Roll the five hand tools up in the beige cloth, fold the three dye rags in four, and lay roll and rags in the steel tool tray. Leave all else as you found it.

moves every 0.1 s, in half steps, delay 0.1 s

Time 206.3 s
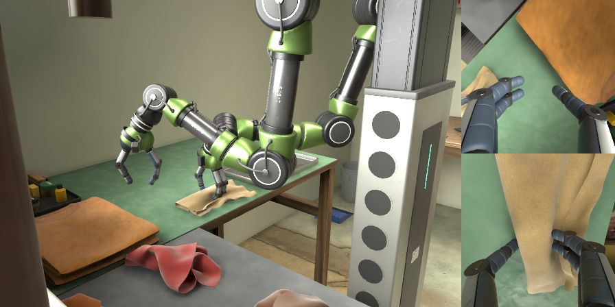C518 R482631552501600500573499432050t500462646i512529647m488529647e580579554 L435603511500600500400500494044t500531645i512470647m488470646e525583482

Ri500492499m500493499
Rt500501500m500493499
Rt500501500i500493499
Rt500501500i500498499m500494499
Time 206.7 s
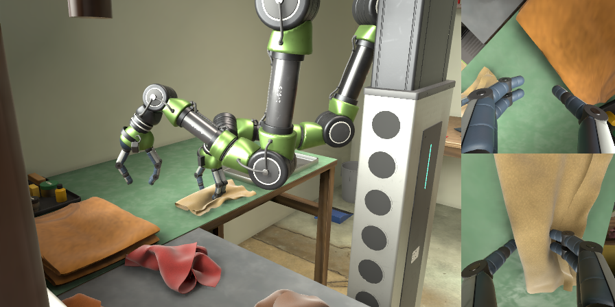C518 R482631552501600500573499432050t500459645i512526647m488526647e580579554 L435603511500600500400500494044t500531645i512470647m488470646e525583482

Rt500501500m500494499
Rt500501500m500494499
Rm500498499
Rt500506500i500495499m500495499
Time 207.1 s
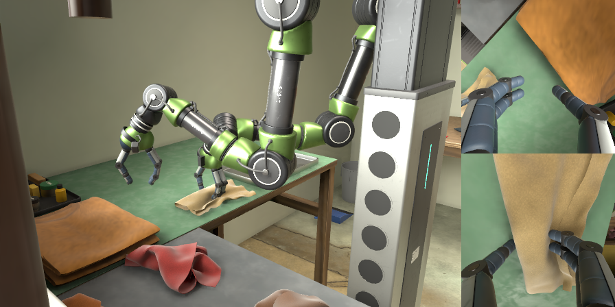C518 R482631552501600500573499432050t500457645i512525647m488524647e580579554 L435603511500600500400500494044t500531645i512470647m488470646e525583482

Rt500512499i500491498m500491498
Rt500515498i500489497m500488497
hold
Rt500514498i500488497
Rt500514498m500488497
